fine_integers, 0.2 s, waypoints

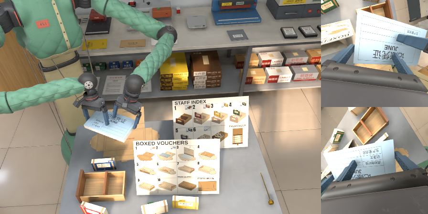R 747 -20 333, 28 -11 -95, -81 -56 -18, 110. L 824 92 335, 4 -41 -91, -87 -47 17, 110. Base. Camera 1736 -193 1372, -62 33 -72, 52 85 -5
74677,-2023,33280,-26958,14578,-4713,11000,82449,9218,33544,24082,-13872,3424,11000,0,0,0

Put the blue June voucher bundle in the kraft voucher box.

74866,-1804,33537,-26782,14553,-4765,11000,82093,8796,33583,23877,-13945,3341,11000,-248,-655,27
